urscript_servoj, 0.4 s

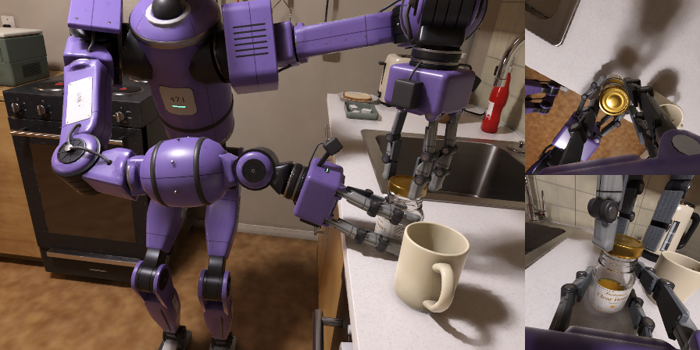R joints 92 3 -64 81 -141 24 16, 459 498 46, 12 97 -23, 99 -12 0, 67. L joints -41 102 79 98 -76 95 147, 456 501 128, 0 0 -100, 72 70 0, 52. Torso joints 372. Camera 1029 332 366, -90 -10 -42, -13 99 5
servoj([1.6080, 0.0579, -1.1101, 1.4192, -2.4583, 0.4172, 0.2804]) # right
rq_move(121) # right
servoj([-0.7149, 1.7775, 1.3810, 1.7096, -1.3260, 1.6600, 2.5711]) # left
rq_move(151) # left
set_torso([0.372])

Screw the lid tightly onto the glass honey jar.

servoj([1.6079, 0.0579, -1.1100, 1.4190, -2.4574, 0.4167, 0.2807]) # right
rq_move(145) # right
servoj([-0.7197, 1.7767, 1.3656, 1.7157, -1.3285, 1.6395, 2.5715]) # left
rq_move(172) # left
